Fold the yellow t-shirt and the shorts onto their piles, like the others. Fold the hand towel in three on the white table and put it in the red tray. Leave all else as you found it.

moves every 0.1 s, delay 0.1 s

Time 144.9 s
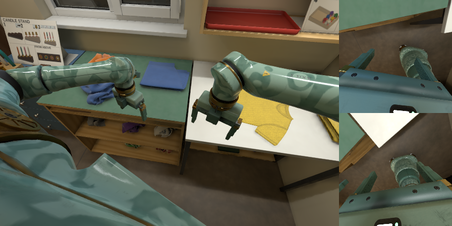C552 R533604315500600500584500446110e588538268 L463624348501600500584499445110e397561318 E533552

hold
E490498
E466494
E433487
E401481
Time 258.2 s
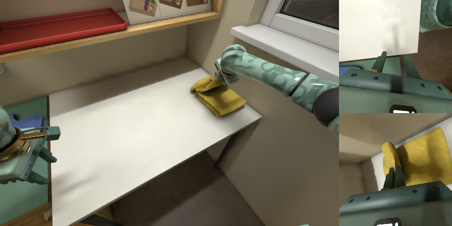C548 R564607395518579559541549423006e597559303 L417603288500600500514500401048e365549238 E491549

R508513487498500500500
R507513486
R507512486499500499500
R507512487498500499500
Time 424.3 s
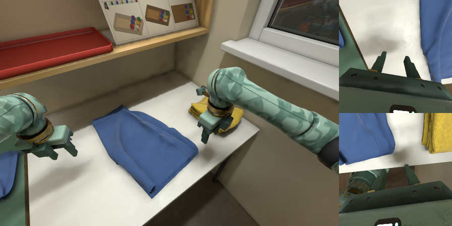C545 R534607325500600499573501569055e596571290 L416612312497600507599502517055e372571252 E500546

R481505508500483500506 L520503522500511500506e521516525
R482505507500483500500e481504505 L519504522499511501500e522515524
R481505506500482500506 L519504522499511501506e522513523
R482506505501482500500e482504504 L518505520499511500500
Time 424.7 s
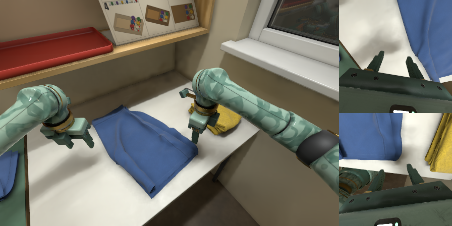C545 R525610329500600499552501585067e586574293 L425613322497600506600503501067e381578263 E500546

R482507504501483500506e484503504 L518505519499511500506
R482506503500482500500 L518505519500511501500
R483506502500482501506 L517505518500511501506
R484507501500482501500 L516505517499511500500e518503516
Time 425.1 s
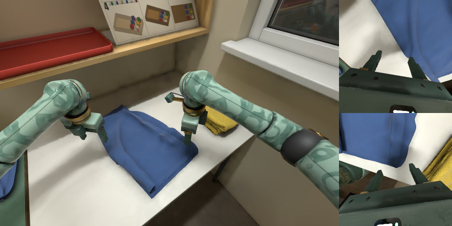C545 R517613330500600499524501597079e577576295 L433616331497600504598504482079e392582274 E500546

R484507499501482500500 L516505517499511500500e516499516
R484507498501483500500 L516505516500512500500
R484507497500483500500 L517505515500512500500
R484507496500482500500 L516506515499512500500
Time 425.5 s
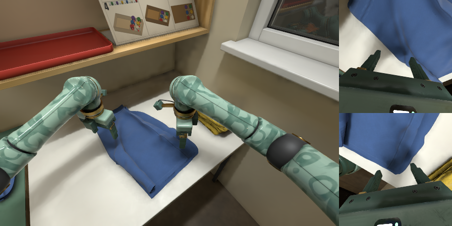C545 R511616330500600499502501600079e571579294 L439618338498600503594503467079e398583279 E500546

R483508495500482500500 L516507515499512499500
R482509495500482500500 L516507515500512499500
R482509494500482500500e481512493 L516507514500512499500
R482510493500483500500 L516508513499512500500
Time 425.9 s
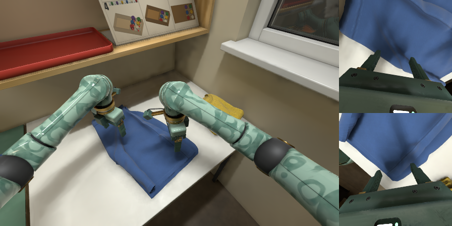C545 R503619329501600499475501597079e564582293 L446621344499600502587502451079e407585284 E500546

R483511493501483500500 L514509513499512500500
R484512493501482501500 L513510512500513499500
R486513493500482501500 L512511510500513499500
R488515494500482500500 L510512509500512499500
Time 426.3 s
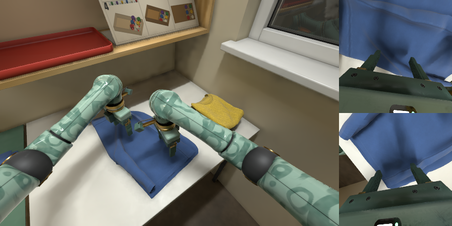C545 R496624326500600499450500587079e557587290 L452625350500600500576500435079e416586287 E500546

R490517494500484500500 L509514507500511500500
R492518495500489500500 L507517505500507500500
R496519496501495500500 L504519503500503500500
R497517497 L503517502
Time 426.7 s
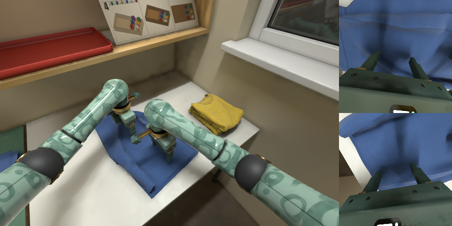C545 R492632324500600499434501575079e552591286 L455632353500600499567499426079e422586289 E500546

R499514498 L502513501
R500507499500500500500 L500507500
R500502499
hold
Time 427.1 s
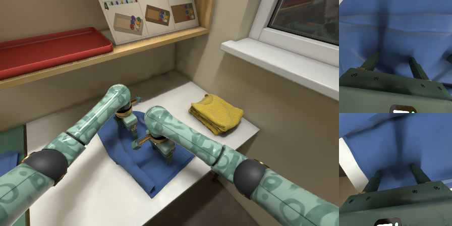C545 R492637323500600499433501575079e552593284 L456637353500600499567500425079e424587288 E500546

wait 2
L500500500
R500500500 L500501500
R500501500 L501501499
R500501499 L501501499
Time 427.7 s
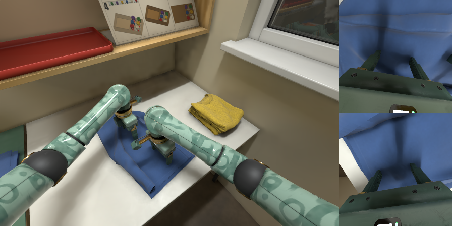C545 R492637323500600500434501575079e552593284 L456637353500600499567500425079e424587288 E500546

R500501499
R501501500 L500501500
R503501502 L502501501
R505501504 L504501503
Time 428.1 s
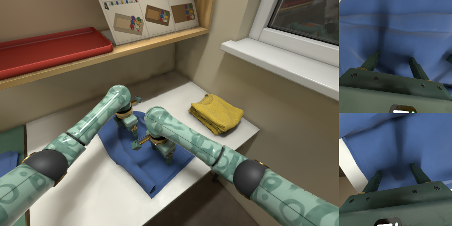C545 R492638323500600500434501575079e552593284 L456638353500600500567500425079e424588288 E500546

R506501506 L505501504
R507501506 L505500504
R507501506 L504501503
R507501506 L504501504
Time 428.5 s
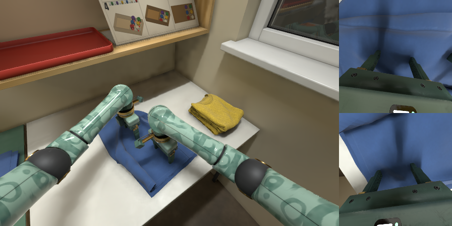C545 R494638325500600499434501575079e553593284 L458638355500600499567500425079e427587290 E500546

R507501506 L505500504
R507500507 L505501504
R507500507 L505501504
R507501506 L505500504
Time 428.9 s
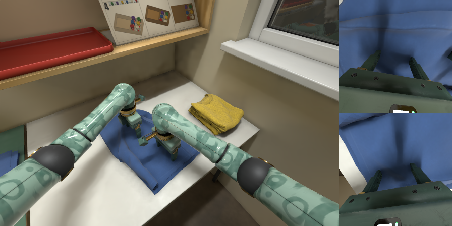C545 R497638328500600500433500575079e554592285 L459638357500600500567500425079e429585291 E500546

R507501506 L505500504
R507500506 L504501503
L503501502
hold
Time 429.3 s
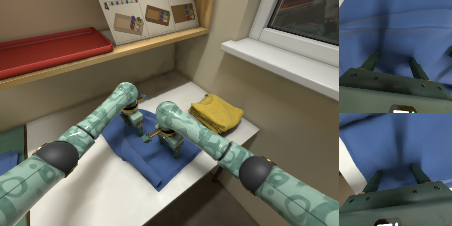C545 R499638331500600500433500575079e556592286 L461638358500600500567500426079e431584292 E500546

hold
hold
R500499500 L500499500
R501498501 L500497500500501499500
R503498502 L502497502502501497500
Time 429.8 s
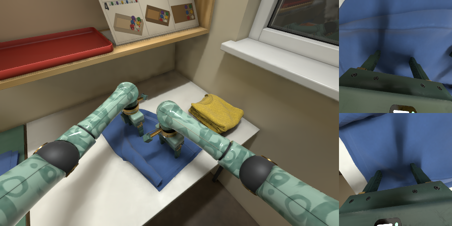C545 R500638331500600500434500575079e556592286 L462638358500600500567500425079e432584293 E500546

R506499505 L506498505504500496500
R510499509 L510499509505500495500
R514499513 L514499513506500494500
R517499515 L516499515506500494500
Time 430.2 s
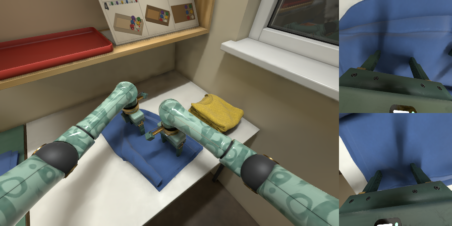C545 R503638334500600500433501575079e558591287 L465637361506600505566500425079e432584292 E500546

R517499516 L517499516506500494500
R517500516 L518498516506500494500
R517500515 L517498516506500493500
R517499515 L518499516507500493500
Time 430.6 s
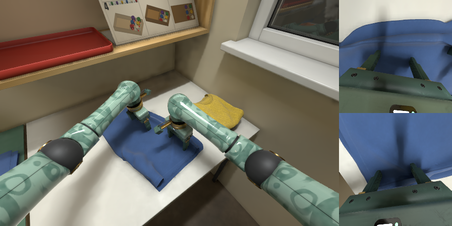C545 R510638341500600499433501575079e561588289 L472637368515598513566500425079e436582294 E500546

R517499516 L518500517507499493500
R515499514 L517499515507499494500
R512499511 L514499512506500494500
R507497506 L509497508505500495500
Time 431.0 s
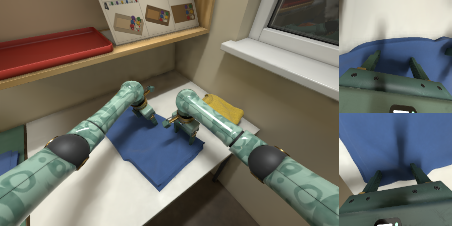C545 R516638346500600499433501575079e562586290 L479637374523595521567500425079e439581295 E500546

R503493502 L505493504503500497500
R502487501 L502488502502500498500
R501482501 L501483501502500498500
R501477500 L501478501502500498500
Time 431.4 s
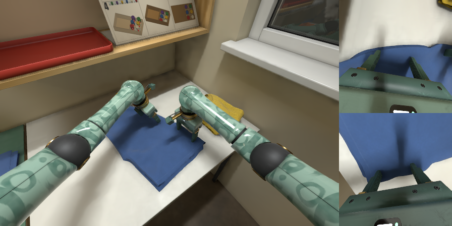C545 R518635348500600500433500575079e563585291 L481634377528592526567501425079e439581295 E500546

R500475500 L500477500
R500483500 L500484500
hold
hold
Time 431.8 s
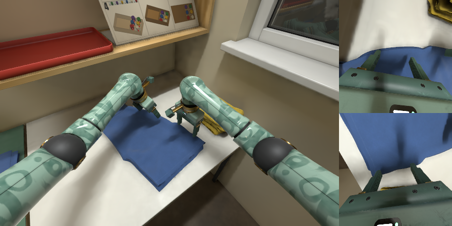C545 R519626349500600500433500575079e564582293 L481626377530591527567501425079e436580295 E500546

L500499500
L500499499
R499499499 L498499495
R498500500500500500497 L495501490499500502497
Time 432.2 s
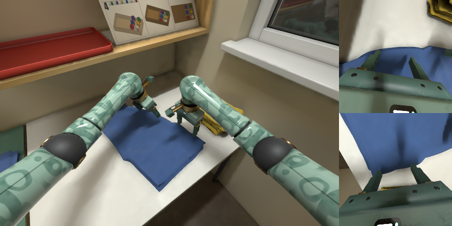C545 R519626348500600500433500575079e564582293 L482625377530592527567501425079e436580295 E500546

R496500501 L492501483497500503500
R495500502 L489501478496500504500
R493500502 L487502473495500505500
R493500502500500500496 L485503470495500505495
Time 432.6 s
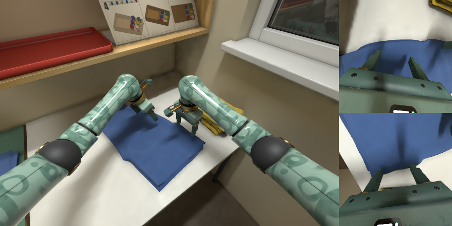C545 R517626349500600500433501575076e563582294 L478626371526593524567501425076e432584292 E500546

R493500502 L485503468494500505500
R493501502500499500497 L484503468494500506500
R492500502 L484502468494500506500
R493500502500500501497 L484502468494499506495
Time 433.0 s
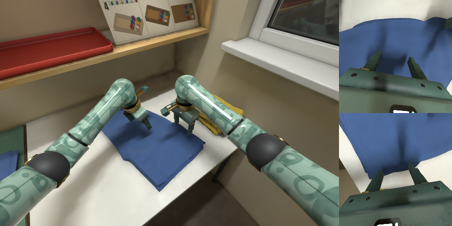C545 R514627350500600499433501574069e559580294 L472627358519597518567501426071e425589287 E500546

R493500502 L484503468494499506500
R493501502501500500497 L485503467494500506497
R492501503 L485502468494500506500
R493501503 L484502468493500506500
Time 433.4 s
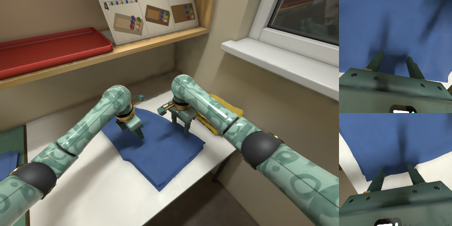C545 R511627351500600500433500574063e555579295 L464629343509599510567501426063e415592281 E500546

R494500502 L486502471494500505500
R494499501500499500497 L488502475495500504497
R496500501 L491501481496500503500
R497500501 L493500487497500503500
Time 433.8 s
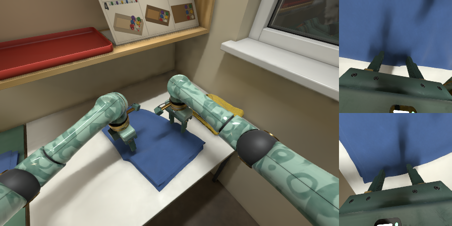C545 R508628352500600499433500574060e553578296 L459630332503600503568501426060e409592278 E500546

L497500493
L499500497
hold
hold
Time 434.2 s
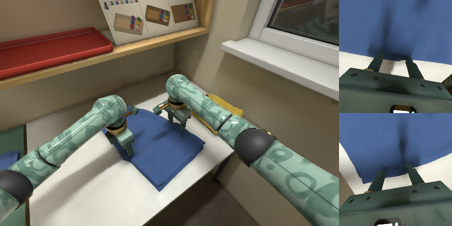C545 R507628353500600500432500574060e552577296 L457630329500600501568500426060e407591278 E500546

hold
R502499500500501500500 L501499500 B500500501
R504499499 L503499501 B500500503
R506500499500501500500 L506500502500501500500 B500500506
R508500499500502500500 L508500502500502500500 B500500509
R511499499500502500500 L509499502500503500500 B500500511
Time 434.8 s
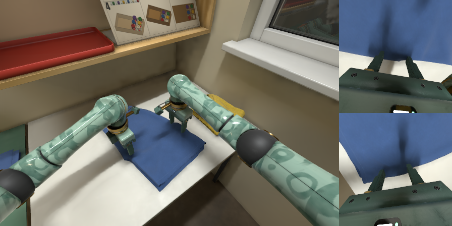C545 R509628353500600499433500575060e554578296 L459630329500600500567500426060e409591279 E500546

R513499498500503500500 L511499503500503500500 B500500513
R515500498500503500500 L513499504500503500500 B500500515
R517500498500503500500 L515500504500503500500 B500500517
R518499497500504500500 L516500504500504499500 B500500519
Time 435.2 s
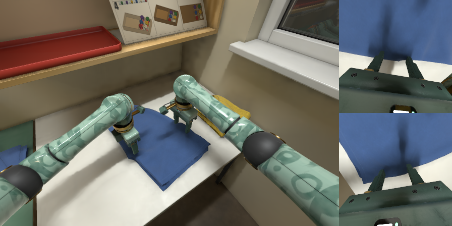C545 R514628352500600500436500577060e558580295 L463630331500600500564500423060e412591281 E500546

R520499497500504500500 L517499504500504499500 B500500520
R522500497500504500500 L518499504500504500500 B500500521
R523500496500504500500 L520499504501504500500 B500500523
R523500495500505500500 L520500504501505500500e519502505 B500500524
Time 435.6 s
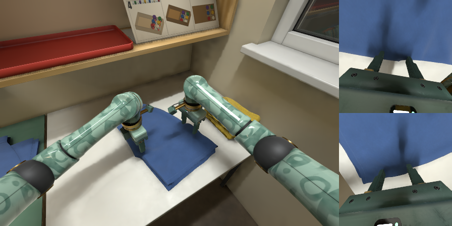C545 R523628351500600500441500581060e566582293 L470630333500600500559500420060e418590284 E500546

R522499495500505500500 L520499504500505500500e520502504 B500500523
R523499494499505500500 L521499503500505500500 B500500524
R524499494499505500500 L521499503500505500500 B500500524
R523500494500504500500 L520500502500504500500 B500500523
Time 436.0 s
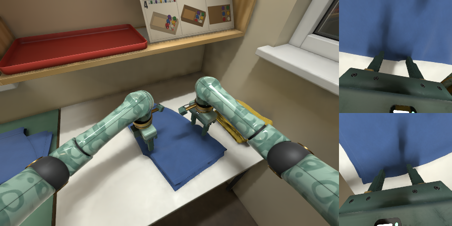C545 R534628349500600500448500585060e576584291 L480630334500600500552500415060e428590286 E500546

R522500494500504500500 L520500502500504500500 B500500523
R521500493500504500500 L519499502501504500500 B500500522
R519499493500504500500 L518499501501504499500 B500500521
R518499493500504500500e513503492 L517499501500504499500 B500500520
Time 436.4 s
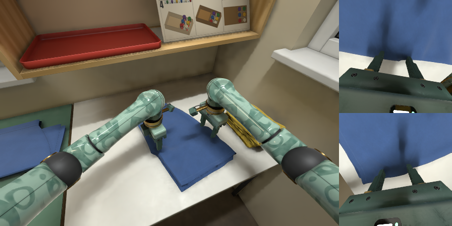C545 R543628346500600500453500588060e584585287 L489630336500600500547500412060e435589288 E500546

R517500494499504500500e511503492 L516500501500504500500 B500499518
R515500495499503500500 L514500500500503500500 B500499516
R513500495500503500500 L513499500500503500500 B500500514
R511499495 L510499500501502500500 B500500512
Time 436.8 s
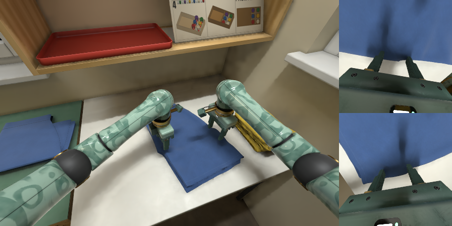C545 R549628344499600500457500590060e588586284 L494630336500600500543500410060e440589289 E500546

R509499496500502500500 L508499500501502500500 B500500510
R507500497 L506500499 B500500508
R504500498500501500500 L504499500500501500500 B500500505
hold
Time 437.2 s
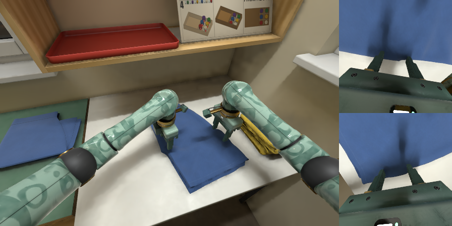C545 R553628343499600500460500592060e591586282 L498630336500600500540500409060e443588290 E500546

R501499499 L501499499
hold
hold
hold
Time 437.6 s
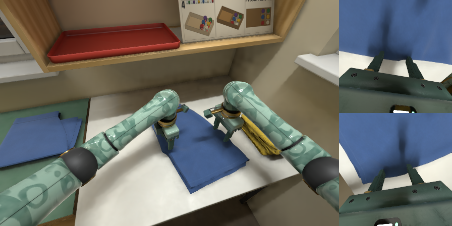C545 R554628342499600500460500592060e592586282 L499630336500600500540500408060e443588290 E500546

R497499503
R494500508
R490501512 L500501500
R488502515 L500502500
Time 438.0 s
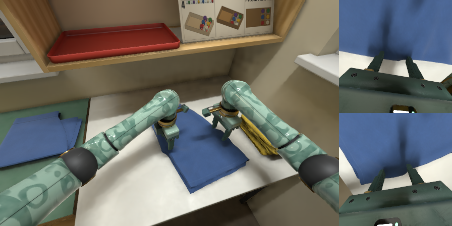C545 R552628345499600500460500592060e590586283 L499630336500600500540500408060e443588290 E500546

R487504517 L500503500
R487506517 L500504499
R489508515 L500506499
R491509512501500499500 L500507500
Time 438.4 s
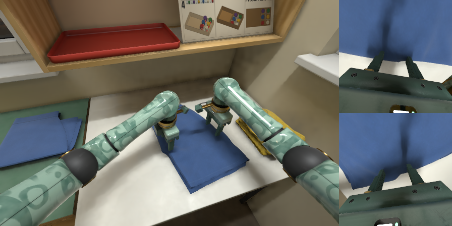C545 R547631352499600499460500592060e582584288 L499632336500600500540500408060e444588290 E500546

R494511509 L500508500
R496513506 L500509499
R497512503 L500509499
R499509501 L500507499
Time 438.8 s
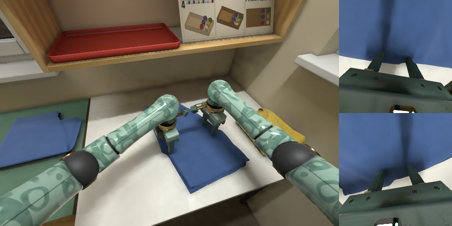C545 R544636355500600500460500592060e576584290 L499636336500600500540500408060e444589289 E500546

R500505500
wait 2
L499500500
hold
R500501500 L500501500
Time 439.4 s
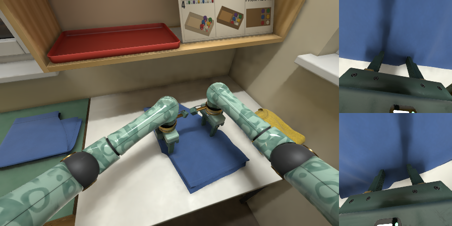C545 R544638356500600500460500592060e575584290 L499637336500600500540500408060e444590288 E500546

R500502500 L500502499
R499503499 L500503499
R499503499 L500503500
R500503500 L500504500
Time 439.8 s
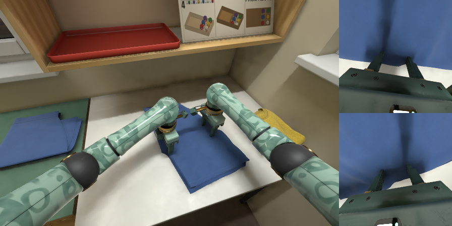C545 R544639356500600500460500592060e575584290 L499638336500600501540500408060e444590288 E500546

R500503500
hold
R500503499500500500494 L500503499499500500494
hold
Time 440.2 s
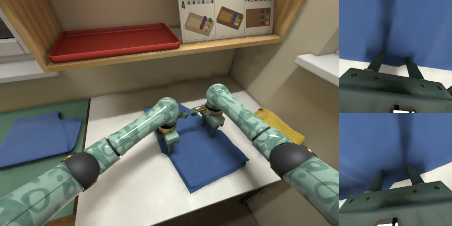C545 R544639356500600500460500592060e575584290 L499638337500600501540501408060e444590288 E500546

hold
R500503500
R500503500499500500494 L499503500500500500494
hold
